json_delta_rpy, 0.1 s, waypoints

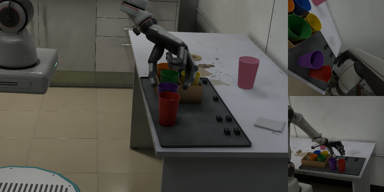R 606 -137 155, 0 -55 -83, 100 0 0, 83, tips 21 14 176, 34 119 178, 9 119 178, -14 57 94, -30 55 84. Camera 452 -1637 739, 4 92 -39, 100 -2 6

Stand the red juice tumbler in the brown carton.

{"arm": {"position": {"x": -0.3, "y": -2.1, "z": -2.3}, "rotation": {"roll": -0.8, "pitch": -0.2, "yaw": -0.3}, "thumb": {"thumb_x": 0.0, "thumb_y": -0.3, "thumb_z": 0.0}, "index": {"index_x": 0.0, "index_y": 0.2, "index_z": 0.0}, "middle": {"middle_x": 0.0, "middle_y": 0.2, "middle_z": 0.0}, "ring": {"ring_x": -0.1, "ring_y": 0.0, "ring_z": -0.9}, "little": {"little_x": -0.2, "little_y": 0.9, "little_z": -0.4}}}
